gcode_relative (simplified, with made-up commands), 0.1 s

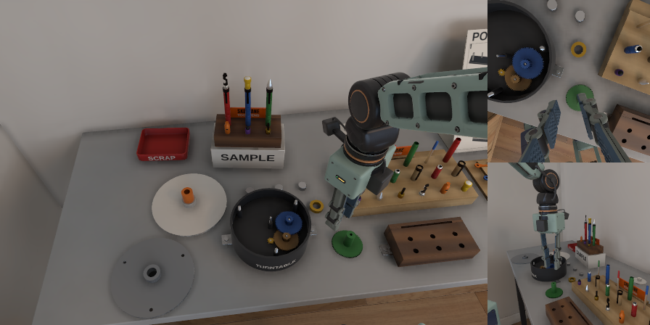R 305 -168 110, 1 -1 -100, -9 -100 1, 31. Base. Camera 183 225 695, 45 -47 -76, -73 -68 -2

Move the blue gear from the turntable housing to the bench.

G91 G1 X16.8 Y9.9 Z1.4 A0.1 B0.0 C-3.0 S30.6
